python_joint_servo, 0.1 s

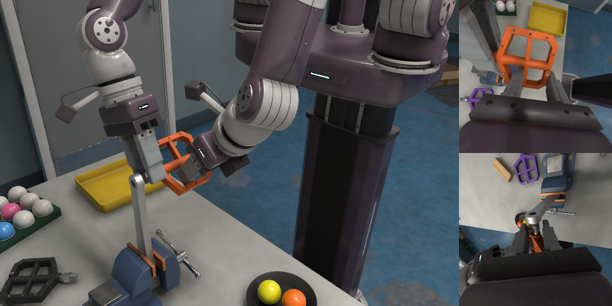R joints -15 49 15 72 -147 -44 -13, 531 21 257, -2 38 -92, 6 -92 -39, 30. L joints 0 40 22 97 68 44 30, 450 44 241, 0 -65 -76, -100 0 0, 45. Torso joints 847. Base. Camera 816 496 614, -60 -62 -51, -72 69 1
right.servo_j([-0.254, 0.851, 0.261, 1.260, -2.571, -0.776, -0.223])
right.gripper.move(0.030)
left.servo_j([-0.002, 0.704, 0.392, 1.685, 1.181, 0.774, 0.530])
left.gripper.move(0.045)
torso.move(0.847)
base.move(0.000, 0.000, 0.000)

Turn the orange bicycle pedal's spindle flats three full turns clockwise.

right.servo_j([-0.326, 0.883, 0.200, 1.229, -2.847, -0.799, 0.062])
right.gripper.move(0.001)
left.servo_j([-0.002, 0.703, 0.392, 1.686, 1.184, 0.773, 0.534])
left.gripper.move(0.036)
